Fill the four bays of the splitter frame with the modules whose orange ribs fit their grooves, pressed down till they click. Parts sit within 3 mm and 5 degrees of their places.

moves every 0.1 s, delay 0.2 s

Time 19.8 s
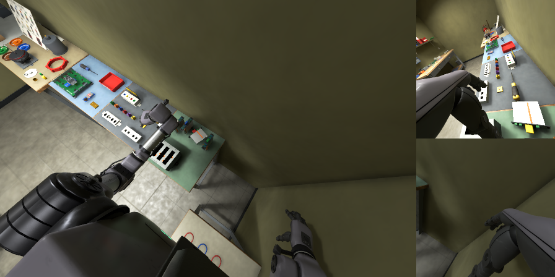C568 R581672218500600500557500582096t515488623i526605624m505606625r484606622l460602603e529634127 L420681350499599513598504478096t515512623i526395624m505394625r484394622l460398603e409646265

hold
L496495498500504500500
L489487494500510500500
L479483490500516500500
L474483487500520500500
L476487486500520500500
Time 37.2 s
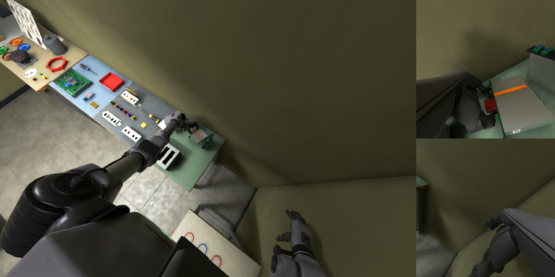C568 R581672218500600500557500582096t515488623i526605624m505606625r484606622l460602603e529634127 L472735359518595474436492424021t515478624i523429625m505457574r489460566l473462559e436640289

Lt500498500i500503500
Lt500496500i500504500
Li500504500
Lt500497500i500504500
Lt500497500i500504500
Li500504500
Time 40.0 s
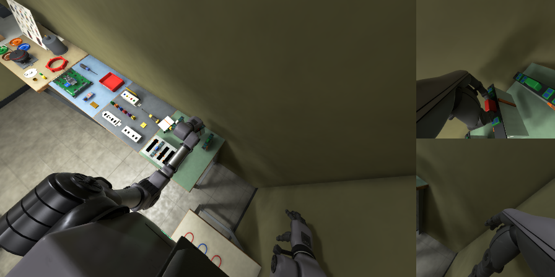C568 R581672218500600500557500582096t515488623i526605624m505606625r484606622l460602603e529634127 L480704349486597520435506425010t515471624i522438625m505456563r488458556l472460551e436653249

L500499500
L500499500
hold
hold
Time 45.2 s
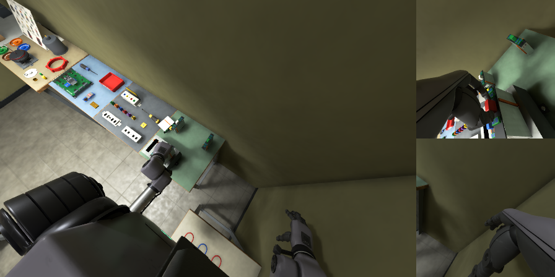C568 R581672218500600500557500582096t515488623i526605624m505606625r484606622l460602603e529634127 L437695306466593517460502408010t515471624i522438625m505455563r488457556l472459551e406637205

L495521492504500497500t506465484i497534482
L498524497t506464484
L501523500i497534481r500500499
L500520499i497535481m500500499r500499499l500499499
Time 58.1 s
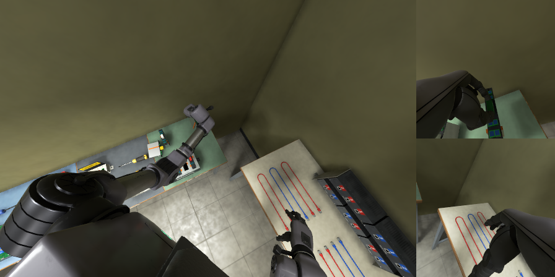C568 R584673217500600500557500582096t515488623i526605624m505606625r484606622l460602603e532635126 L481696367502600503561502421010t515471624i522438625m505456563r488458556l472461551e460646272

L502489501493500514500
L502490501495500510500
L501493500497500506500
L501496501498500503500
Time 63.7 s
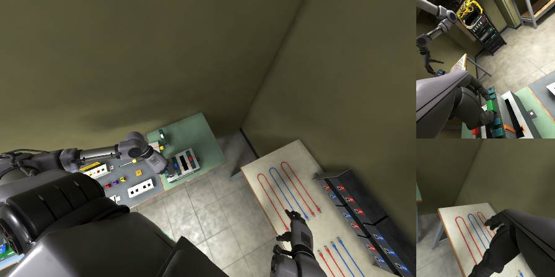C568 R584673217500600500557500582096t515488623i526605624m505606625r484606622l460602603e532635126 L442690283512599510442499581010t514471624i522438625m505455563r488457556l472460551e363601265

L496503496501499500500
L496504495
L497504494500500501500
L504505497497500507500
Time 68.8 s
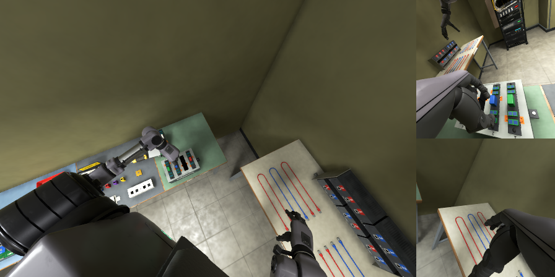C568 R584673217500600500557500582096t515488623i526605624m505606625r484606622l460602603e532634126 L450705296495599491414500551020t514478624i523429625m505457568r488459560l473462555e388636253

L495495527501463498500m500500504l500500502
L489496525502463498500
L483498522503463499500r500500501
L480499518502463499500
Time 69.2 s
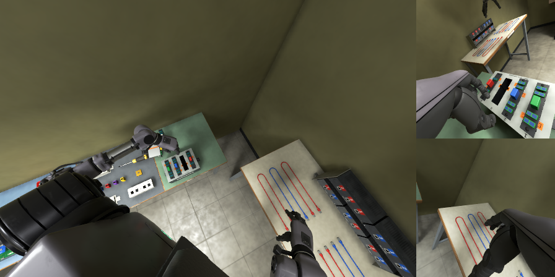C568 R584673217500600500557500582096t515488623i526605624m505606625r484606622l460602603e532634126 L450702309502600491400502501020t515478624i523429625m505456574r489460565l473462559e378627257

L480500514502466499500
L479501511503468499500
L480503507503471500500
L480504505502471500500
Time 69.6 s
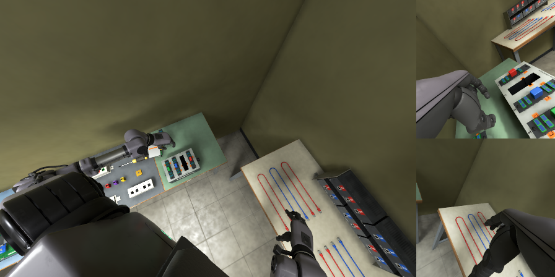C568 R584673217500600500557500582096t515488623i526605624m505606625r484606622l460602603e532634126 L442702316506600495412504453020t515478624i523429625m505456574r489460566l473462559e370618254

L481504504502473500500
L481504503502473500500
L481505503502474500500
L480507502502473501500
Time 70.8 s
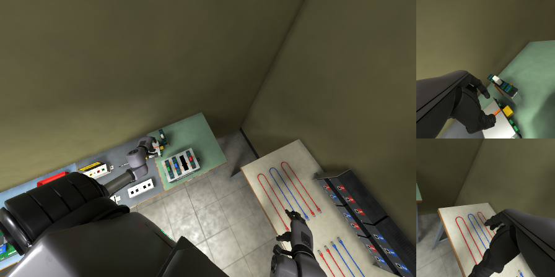C568 R584673217500600500557500582096t515488623i526605624m505606625r484606622l460602603e532635126 L415713320501600509520508402020t515478624i523429625m505456574r489460566l473462559e381629230

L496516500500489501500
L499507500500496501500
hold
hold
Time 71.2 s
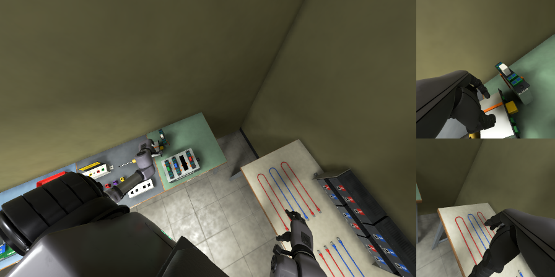C568 R584673217500600500557500582096t515488623i526605624m505606625r484606622l460602603e532635126 L411721320498600509543509410020t515478624i523429625m505456574r489460566l473462559e391637229

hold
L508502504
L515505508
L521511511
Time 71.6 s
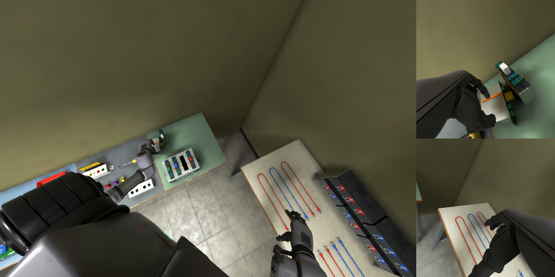C568 R584673217500600500557500582096t515488623i526605624m505606625r484606622l460602603e532635126 L411722320497600509543510410020t515478624i523429625m505456574r489460566l473462559e391637229

L520518510
L515522507499500499500
L509522504
L502518502500500500500
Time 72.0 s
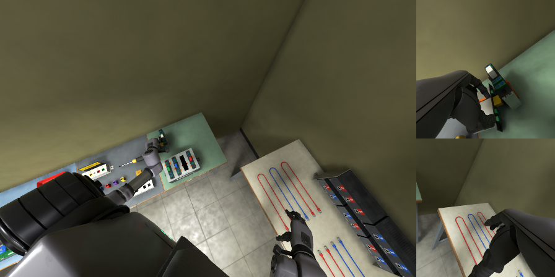C568 R584673217500600500557500582096t515488623i526605624m505606625r484606622l460602603e532635126 L419727324497600509543510410020t515478624i523429625m505456574r489460566l473462559e400643231

L500513501
L499509499
Lt500500501i500497502
L496506496i500496502
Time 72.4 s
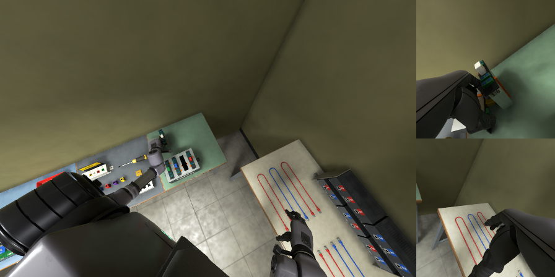C568 R584673217500600500557500582096t515488623i526605624m505606625r484606622l460602603e532635126 L421733326498599510543510410019t515478624i522432624m505456574r489460566l473462559e405646234

Li500495502
Li501494502
Li501493502
L496504496i501492502
L494496492
L490485489498499500500i501491501
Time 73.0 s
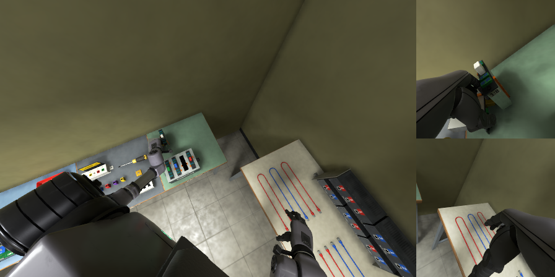C568 R584673217500600500557500582096t515488623i526605624m505606625r484606622l460602603e532635126 L421733326498599510543510410019t515478625i522432625m505456574r489460566l473462559e406646234

L483476487498499500500
L478473488i500501499
L478481490i500504499
L483492494i500505499
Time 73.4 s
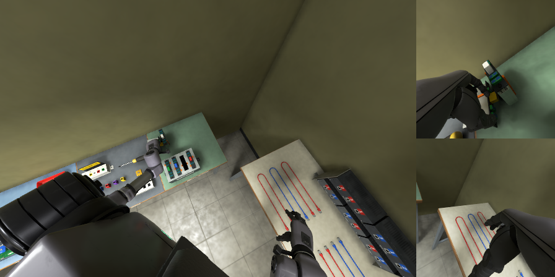C568 R584673217500600500557500582096t515488623i526605624m505606625r484606622l460602603e532634126 L418728322498600509544509410023t515478625i523424627m505456574r489460566l473462559e400643230

L491499498
hold
hold
L500500500
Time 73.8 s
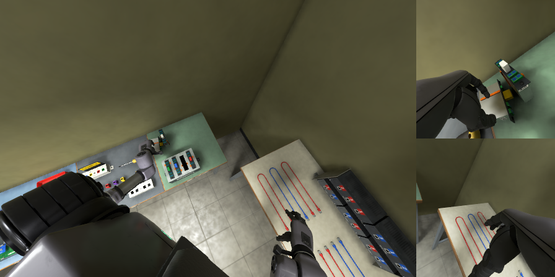C568 R584673217500600500557500582096t515488623i526605624m505606625r484606622l460602603e532634126 L411723319498600508544508410021t515478625i523428626m505456574r489460566l473462559e391637229

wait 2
L505503508501501496500
L510506517502502490500
L513510525503503485500
L513514525504503482500
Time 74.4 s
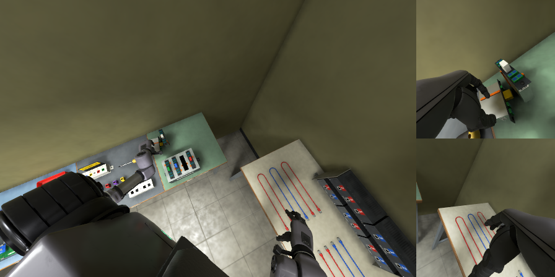C568 R584673217500600500557500582096t515488623i526605624m505606625r484606622l460602603e532635126 L411723320499600508543508410021t515478625i523429625m505456574r489460566l473462559e392638229

L510518519503502486500
L507521511502501491500
L504519505
L502514501
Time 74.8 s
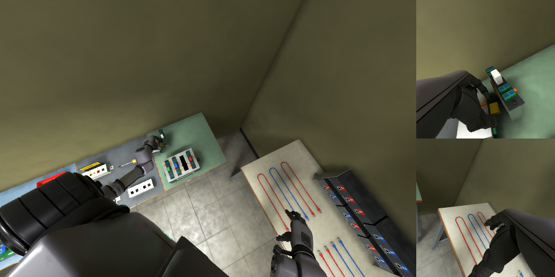C568 R584673217500600500557500582096t515488623i526605624m505606625r484606622l460602603e532635126 L417729330521597513541503409021t515478625i523429625m505456574r489460566l473462559e393640237

L501508500
hold
L500501500
hold
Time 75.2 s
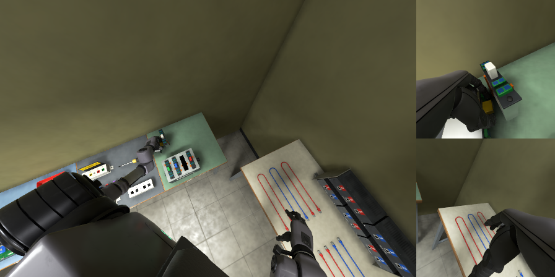C568 R584673217500600500557500582096t515488623i526605624m505606625r484606622l460602603e532635126 L419735331524596513541502409021t515478625i523429625m505456574r489460566l473462559e397642239

hold
Lt500498499
Lt500495499i500504500
Lt500495500
Li500504500
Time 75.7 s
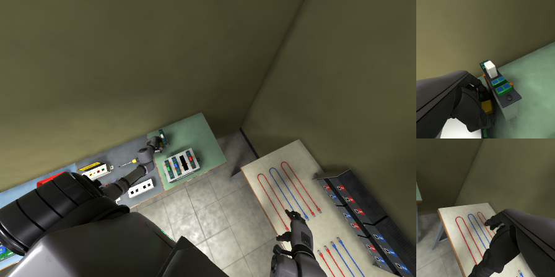C568 R584673217500600500557500582096t515488623i526605624m505606625r484606622l460602603e532635126 L418735331524596513541502409021t515478625i523429625m505456574r489460566l473462559e398642239

Lt500497500i500505500
Lt500495500
Lt500495500i500505500
Lt500501500i500505500
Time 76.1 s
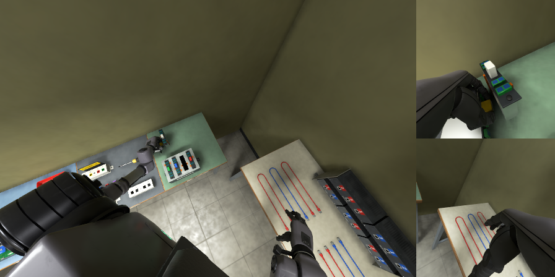C568 R584673217500600500557500582096t515488623i526605624m505606625r484606622l460602603e532635126 L419735331524596513541502409014t515473625i522433625m505456574r489460566l473462559e398642239

Lt500497499i500504499
Lt501492497i500508497m500500498r500500498l500500498
Lt501486496i499510496m500500497r500500497
L500495500m500500497l500500497
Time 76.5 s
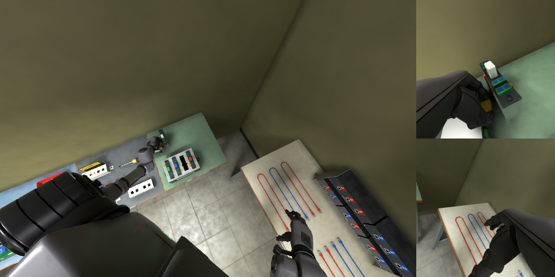C568 R584673217500600500557500582096t515488623i526605624m505606625r484606622l460602603e532635126 L418735331524596513541502409011t515473625i522437626m505456574r489460566l473462559e397642239

L499487500499501502500i499511497m500500497r500500497
L499480501498500508500t502488497m500500497r500500497l500500498
L499476500496500515500m500500497l500500498
L499476500494500521500m500500497r500500497l500500498
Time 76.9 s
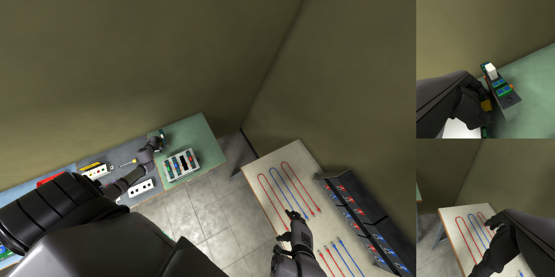C568 R584673217500600500557500582096t515488623i526605624m505606625r484606622l460602603e532635126 L418733331523596513541502409009t514471624i522437625m505456571r489460563l473462556e396642239

L497476499493500525500
L497478500492499527500i499511496m500500497r500499497l500499498
L496480499492499527500
L496482500492499527500t503488497m500500497r500499498l500499498
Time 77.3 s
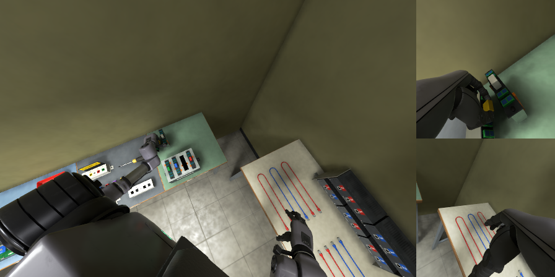C568 R584673217500600500557500582096t515488623i526605624m505606625r484606622l460602603e532635126 L416723331497600506540506408009t514470624i522437626m505456567r489460559l473462554e397642237

L495482499492499527500
L495483499492499527500
L493483499492499527500m500499499r500499499l500499499
L493483500493499525500
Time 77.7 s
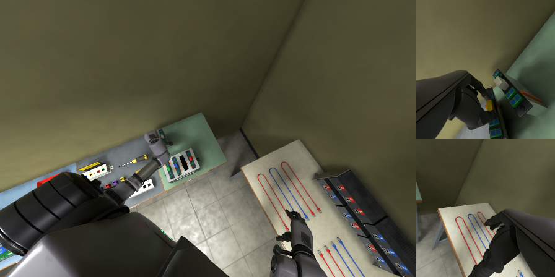C568 R584673217500600500557500582096t515488623i526605624m505606625r484606622l460602603e532635126 L413716330461592495538511408009t515471624i522437625m505456564r488459557l473461552e407647240

L494483500494500522500
L496485499495500517500
L498487499496500512500
L499491500497499507500
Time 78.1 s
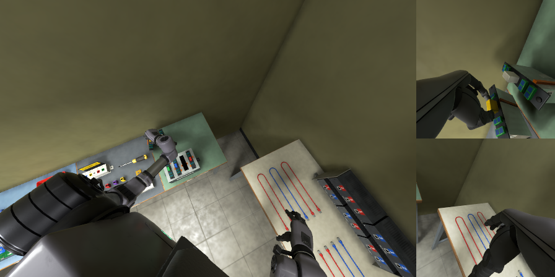C568 R584673217500600500557500582096t515488623i526605624m505606625r484606622l460602603e532635126 L409708329432572486534514407010t515471624i522437625m505455563r488458556l472460551e416650243

L499495500499500504500
hold
L499500500500500501500
L500500501
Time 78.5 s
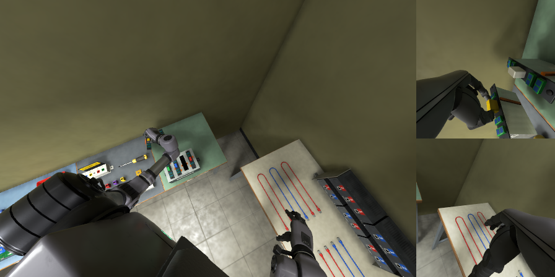C568 R584673217500600500557500582096t515488623i526605624m505606625r484606622l460602603e532635126 L408703329424562483533514407010t515471624i522437625m505455563r488458556l472460551e419651245

hold
hold
L501494499500503500500
L502488499500506499500
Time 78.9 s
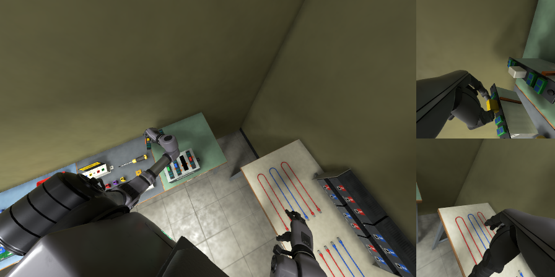C568 R584673217500600500557500582096t515488623i526605624m505606625r484606622l460602603e532635126 L408703329423562483532515407010t515471624i522437625m505455563r488458556l472460551e419651245

L505481499500512499500
L509475499500517498500
L514470498499522498500
L518468497499526498500
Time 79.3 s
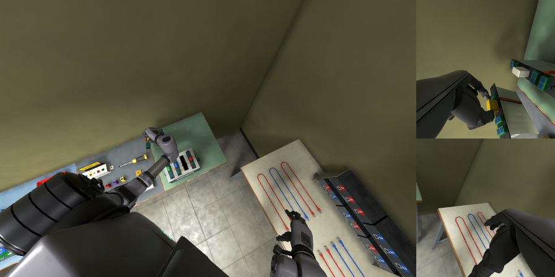C568 R584673217500600500557500582096t515488623i526605624m505606625r484606622l460602603e532635126 L409699329423563490524514404010t515471624i522437625m505455563r488458556l472460551e416650241

L522469497499531497500
L525472496499533497500
L527477496499533497500
L528480495498534497500
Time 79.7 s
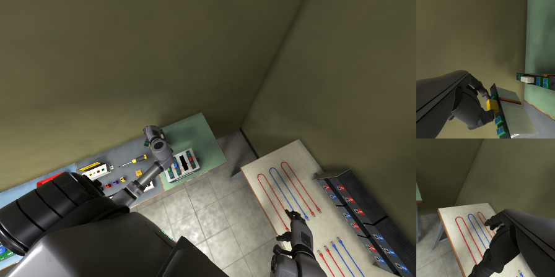C568 R584673217500600500557500582096t515488623i526605624m505606625r484606622l460602603e532635126 L417687329426566517488513401010t515471624i522437625m505455563r488458556l472460551e406645229

L528484495498535497500
L528487494497534497500
L528490494497535497500
L528491493497535497500
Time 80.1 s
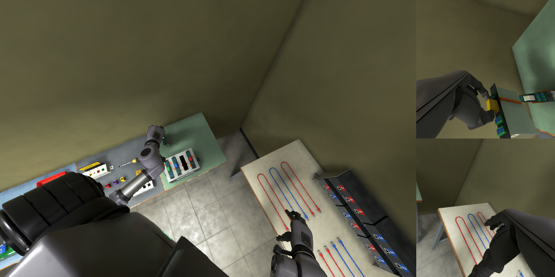C568 R584673217500600500557500582096t515488623i526605624m505606625r484606622l460602603e532634126 L429678328444569547445511418010t515471624i522437625m505455563r488458556l472460551e394637222

L527493492496534498500
L527495491496534498500
L526497491496533499500
L523498491496531499500
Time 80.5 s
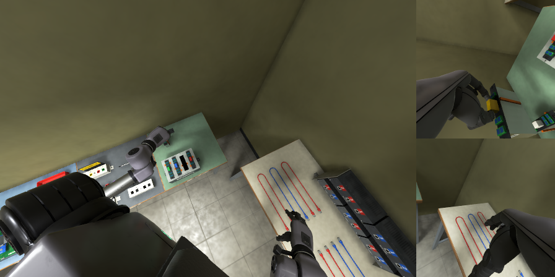C568 R584673217500600500557500582096t515488623i526605624m505606625r484606622l460602603e532634126 L441674326474572564413511452010t515471624i522437625m505455563r488458556l472460551e379626226

L523499490496529500500
L520500488497528500500
L518502486497526501500
L517503485497526501500
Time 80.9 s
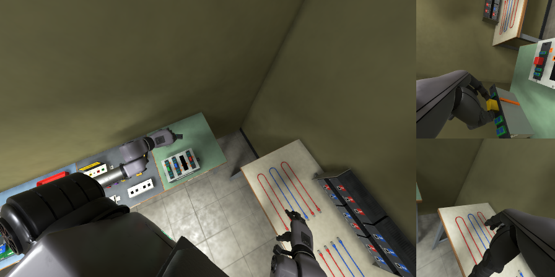C568 R584673217500600500557500582096t515488623i526605624m505606625r484606622l460602603e532634126 L453673322504576565401510495010t515471624i522437625m505455563r488458556l472460551e369617238

L516505484497526501500
L513506482497526501500
L509508478497526502500
L506510474497527503500
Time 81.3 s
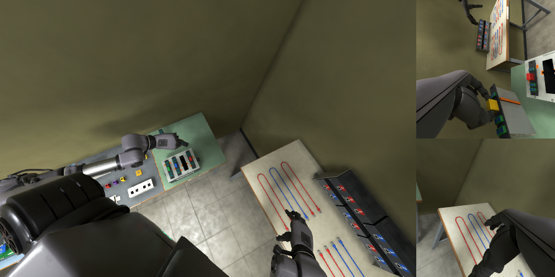C568 R584673217500600500557500582096t515488623i526605624m505606625r484606622l460602603e532635126 L461674315526578557405509531010t515471624i522437625m505455563r488458556l472460551e364609253

L502514472497527503500
L498517471497526502500
L496518474497524502500
L496518479498520502500
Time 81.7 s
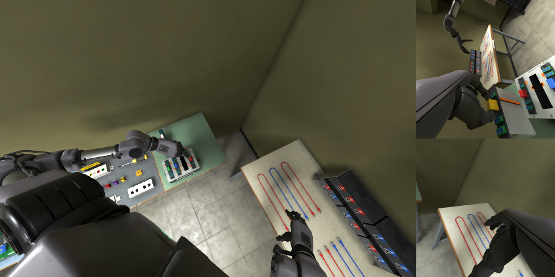C568 R584673217500600500557500582096t515488623i526605624m505606625r484606622l460602603e532635126 L464679304542580542423507563010t515471624i522437625m505455563r488458556l472460551e364604265

L496517486498514502500
L496514491499508501500
L497510496499504501500
L498507498
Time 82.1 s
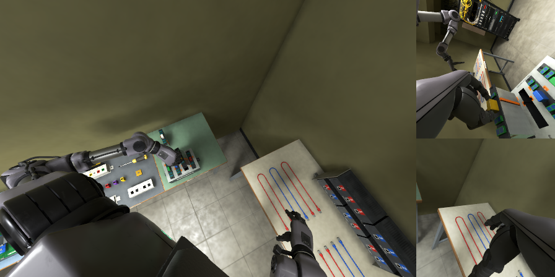C568 R584673217500600500557500582096t515488623i526605624m505606625r484606622l460602603e532635126 L463686294551582527443508582010t515471624i522437625m505455563r488458556l472460551e368612260

hold
hold
hold
hold
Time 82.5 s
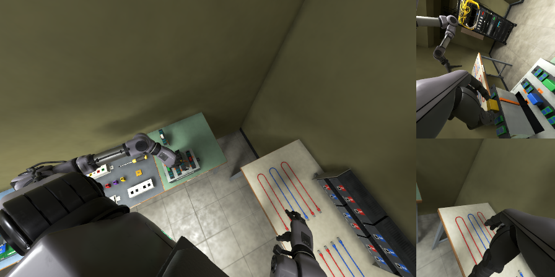C568 R584673217500600500557500582096t515488623i526605624m505606625r484606622l460602603e532635126 L463689293551582525446508584010t515471624i522437625m505455563r488458556l472460551e370616258

L500500500
hold
hold
L499501501
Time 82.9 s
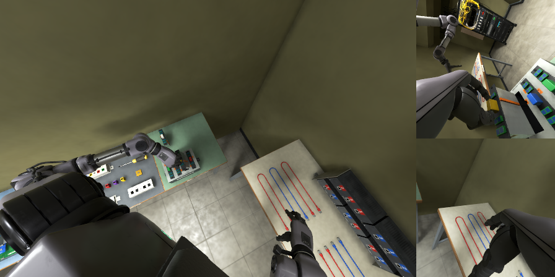C568 R584673217500600500557500582096t515488623i526605624m505606625r484606622l460602603e532635126 L463689293551582525446508584010t515471624i522437625m505455563r488458556l472460551e370616258

L499502501
L498503500
L497503499501501500500
L496504497
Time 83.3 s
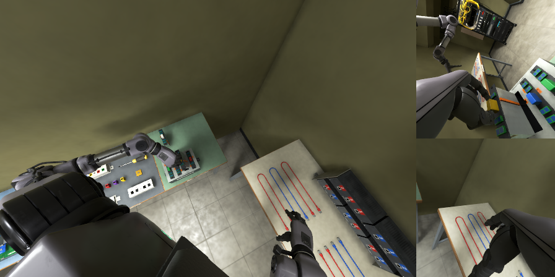C568 R584673217500600500557500582096t515488623i526605624m505606625r484606622l460602603e532635126 L462690293551582525446508584010t515471624i522437625m505455563r488458556l472460551e370617257

L496504496
L496504494
L498504494499500501500
L505504496497500506500
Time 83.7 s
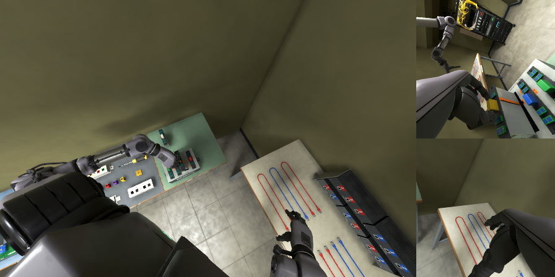C568 R584673217500600500557500582096t515488623i526605624m505606625r484606622l460602603e532635126 L461691292551582525447507584010t515471624i522437625m505455563r488458556l472460551e370617256

L512504500494499512500
L515504506493498516500
L513504509493498516500
L508503506495499511500
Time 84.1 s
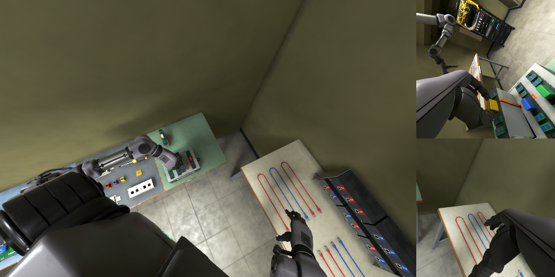C568 R584673217500600500557500582096t515488623i526605624m505606625r484606622l460602603e532635126 L462693291544587522446507584010t515471624i522437625m505455563r488458556l472460551e375624251

hold
L500500500
hold
hold
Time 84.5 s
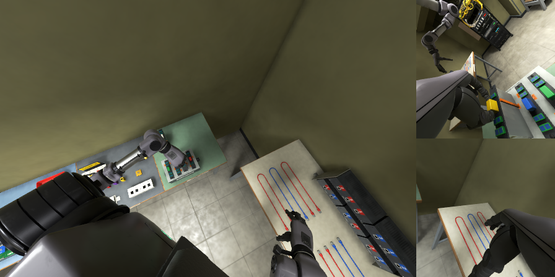C568 R584673217500600500557500582096t515488623i526605624m505606625r484606622l460602603e532635126 L466695293530594516444504583010t515471624i522437625m505455563r488458556l472460551e387636248

hold
L498506505497500498500t503479493i499519492m500500501r500500501l500500501
L496514509494500497500t504467486i497530484
L496520509495500497500t505464484i497533482
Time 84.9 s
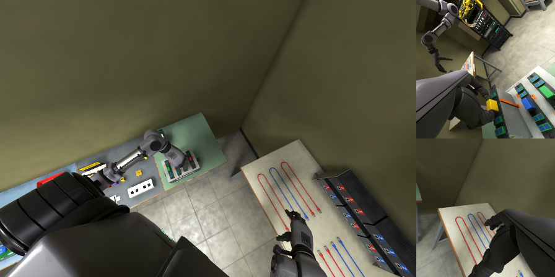C568 R584673217500600500557500582096t515488623i526605624m505606625r484606622l460602603e532635126 L466695293530594516444504583010t515471624i522437625m505455563r488458556l472460551e387636248

L499523503i497533482
L500522500t506464484m500500499r500500499l500499499
L500519500
L500515501
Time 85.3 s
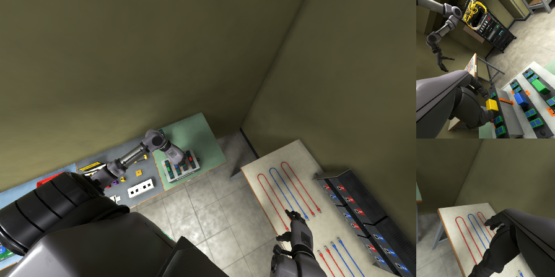C568 R584673217500600500557500582096t515488623i526605624m505606625r484606622l460602603e532635126 L465702295533594510444511582008t514469624i522438625m505455564r488458557l472460552e390638251

L500512501
L500512501
L500513500
L500515500
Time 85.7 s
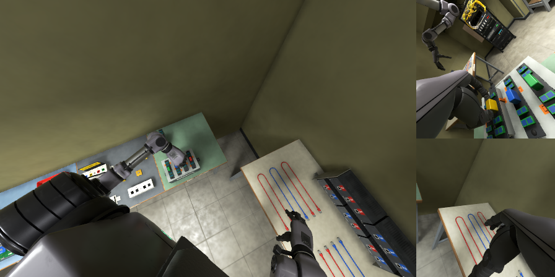C568 R584673217500600500557500582096t515488623i526605624m505606625r484606622l460602603e532635126 L465709295533594510444511582008t513469624i522438625m505455563r488458556l472459551e394641249

L501515500
L500513501
L500512501
L500511500
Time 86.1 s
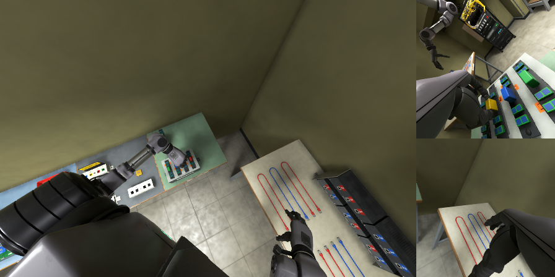C568 R584673217500600500557500582096t515488623i526605624m505606625r484606622l460602603e532635126 L465713295533594510444511582007t513468624i522438625m505455563r488458556l472459551e397642249

L501510500
hold
hold
L501505500
L501502500
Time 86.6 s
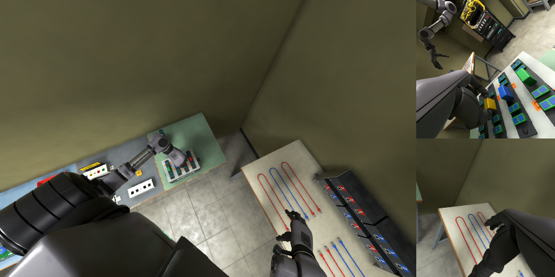C568 R584673217500600500557500582096t515488623i526605624m505606625r484606622l460602603e532635126 L464714295533594510444511582006t512467623i522437625m505455563r488458556l472459551e398643248

L501499500
L501497500
hold
hold
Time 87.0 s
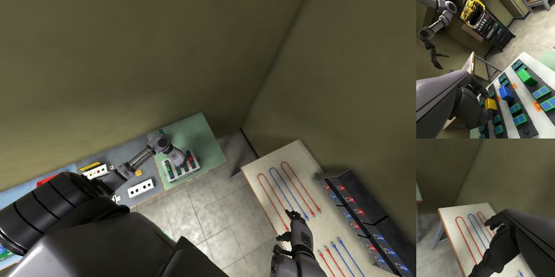C568 R584673217500600500557500582096t515488623i526605624m505606625r484606622l460602603e532635126 L464713295533594510444511582007t512468623i522437625m505455563r488458556l472459551e397642248

L501499501499500501500t505473489i498527488
L501499501499500502500t501491497i499510497
Lt500501500i500499500
L500497500501501499500
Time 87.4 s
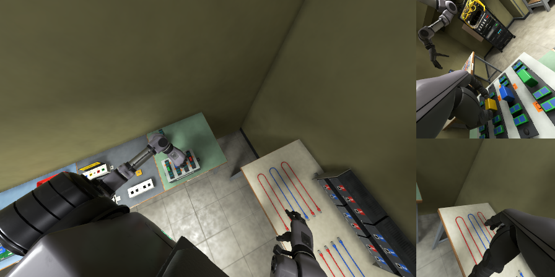C568 R584673217500600500557500582096t515488623i526605624m505606625r484606622l460602603e532634126 L464713295532594510443511582007t512468623i522437625m505455563r488458556l472459551e398642249

L500487500501500498500
L500475499t500500499i500500499
L499458496t500502500i500498500
L500447492t501508500i501493500m500501505r500501504l500502503
